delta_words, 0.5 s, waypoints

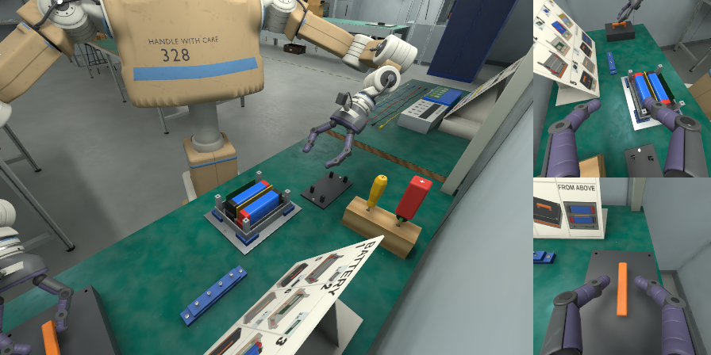R -381 480 148, 51 64 -57, -74 0 -67, 35, tips 0 -26 146, 0 25 147. L 137 335 505, -63 64 -43, -56 0 83, 62, tips 0 40 146, 0 -39 146. Base. Camera 578, 1 63 78, 100 -2 0

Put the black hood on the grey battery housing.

R down 16 close 4t500503500i500496500 L left 1 up 1 near 1 open 1t500500500i500500500 B500500500
